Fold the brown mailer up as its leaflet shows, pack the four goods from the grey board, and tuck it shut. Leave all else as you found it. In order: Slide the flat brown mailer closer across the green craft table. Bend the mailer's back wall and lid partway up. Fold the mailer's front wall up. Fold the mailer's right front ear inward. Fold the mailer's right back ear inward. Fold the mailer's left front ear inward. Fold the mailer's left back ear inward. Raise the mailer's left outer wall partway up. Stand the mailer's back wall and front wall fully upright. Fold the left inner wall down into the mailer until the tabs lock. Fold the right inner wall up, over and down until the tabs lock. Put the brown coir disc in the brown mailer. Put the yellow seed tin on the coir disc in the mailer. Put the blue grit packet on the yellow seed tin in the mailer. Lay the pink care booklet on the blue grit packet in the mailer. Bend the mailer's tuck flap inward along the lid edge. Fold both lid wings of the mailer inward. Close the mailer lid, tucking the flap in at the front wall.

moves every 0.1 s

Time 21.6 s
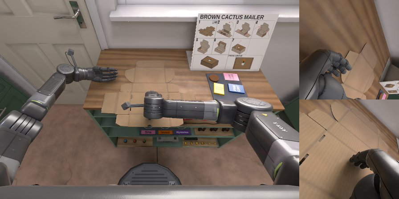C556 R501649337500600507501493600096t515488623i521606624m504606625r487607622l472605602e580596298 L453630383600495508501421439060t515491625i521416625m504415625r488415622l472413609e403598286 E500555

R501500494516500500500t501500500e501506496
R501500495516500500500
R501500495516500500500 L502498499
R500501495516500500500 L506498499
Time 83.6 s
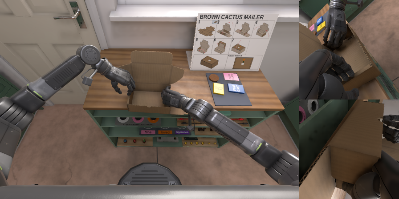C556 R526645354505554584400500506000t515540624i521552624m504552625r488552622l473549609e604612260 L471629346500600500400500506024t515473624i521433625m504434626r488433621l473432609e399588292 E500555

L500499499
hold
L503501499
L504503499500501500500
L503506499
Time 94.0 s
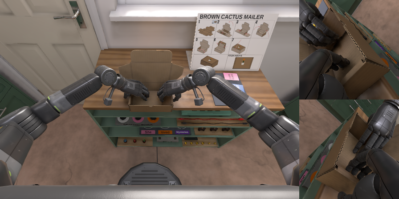C556 R525645346498599513400497507043t515520624i521578625m504579625r488576622l472577609e601600283 L483648351499597525400497506095t515508624i521400626m504397625r488397622l472399604e405597290 E500555

R498507500501501492500t500504500i500495500m500496500r500496500l500497500 Li503502500
R500506500500501492500t500504500m500496500r500496500l500497500 Li503501499
R502506500500501493500t500504500i500495500m500496500r500496500l500496500 Li504499499
R501503500500501495500m500496500r500499500l500496500 Li504498499
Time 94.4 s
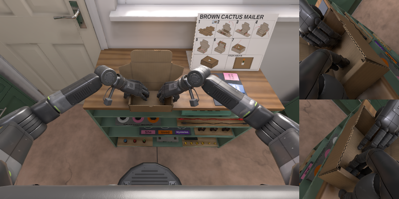C556 R525647346508599513401507508034t516525624i521573626m504574625r488571622l472573609e599599285 L483648351499597525400497506095t515508624i521399626m504397625r488397622l472399604e405596289 E500555

Rt500504499i500496499m500496499r500499500l500496500 Li504497498
Rt500504499i500495499m500496500r500499500l500497500 Li504497498
Rl500497500 Li504497498
Rt500504500m500497500r500499500 Li504496498m500501500
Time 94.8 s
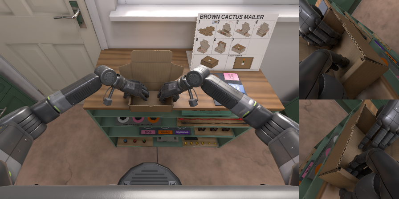C556 R525647346509599513401508509029t516527623i521571625m504571625r488571622l472569609e599599285 L482648351499597525400497506096t515508624i521397625m504397625r488397622l472399604e405596289 E500555

Rt500506499i500496499m500497499r500498500 Li503496498
R501500499500499503500t500507498i500495499m500496499l500499500 Li503495497
R502500499500499506500t500509498i500495499l500499500 Li503495497
R503499499500499508500t501509498i500495500m500496499r500498499 Li503494497m500502500
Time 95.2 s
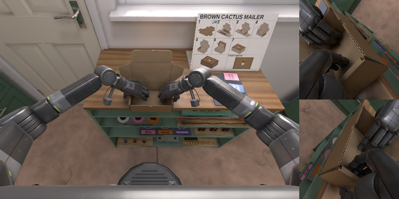C556 R525647346504599513400503508026t515528623i521569625m504570625r488570622l472568609e600599284 L482648351499597525400497506096t515508624i521396625m504396625r488397622l472399604e405596289 E500555

R503498499500499508500t501510498i500494499m500496499 Li503494497
R502498499501499508500t501511498i500493499m500495499r500498499l500499500 Li503494497
R502498499501499508500t501512497i499492499m500494499l500498500 Li503494497
R502499499501499508500t501513496i499492498 Li503494496
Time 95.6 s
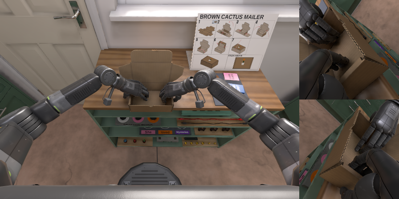C556 R526647345494599514400493506023t515530623i521568625m504569625r488568621l472566609e602601281 L482648351498597525400497506096t515508624i521395624m504397625r488397622l472399604e405596289 E500555

R502499500500498508500t502515496i499491498m500493498l500498500 Lm501502500
R502498500500499509500t502516496i500490498r500498500 Li503495497
R502498500501499509500t502517495i500490497m501492497e505501494 Li502499500m501502501
R502498499501499508500t502518494i500489497l501498500 Lm501501501
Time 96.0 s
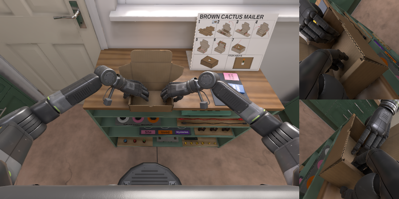C556 R526647345483597514402482504021t515531623i521567625m504568625r488568621l472566609e603602278 L482648351498597525400497506096t515508624i524390621m503399625r488397622l472399604e405596289 E500555

R502499499501499508500t502519493i500488496m500491497r500497499 Li499505502
R502498499501499508500 Li499505503m502500501
R502498500501499508500t502521492i499487496 Li498507503
R501498500500500506500 Li498508503m502499501
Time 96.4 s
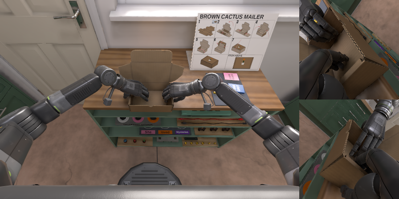C556 R527647345473595515404473502016t516534623i521564624m504565625r488566621l472566610e604603276 L482648351499597525400497506096t515508624i523392623m503400625r488397622l472399604e405596289 E500555

Rt502521492i499489497m501493497r500498500l500496499 Li498508503
Rt502522492i500489497m501493498 Li498509503m502498501
Rt503523492i500489497r500498500 Li499509503
Rt503525490i500489496m500493497r500498500 Li499509503m502497501
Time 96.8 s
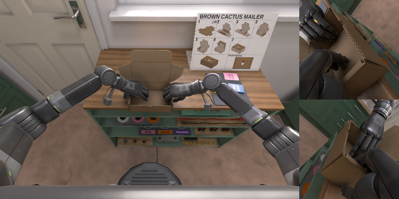C556 R527647345472595515404471503011t516535623i521561624m504562625r488564621l472565609e603603276 L482648351499597525400497507095t515508624i521396625m504400626r488397622l472399604e405596289 E500555

Rt503526489i499488496m500492497r500498500l500496499 Lm502496500
Rt502526489i499487496m500492497r500497500 Li499508502m502496500
R499497500501500502500l500496499 Li500507502m502496500
Rt503526488i499489496m500493498r500497499l501496499 Lm501497500
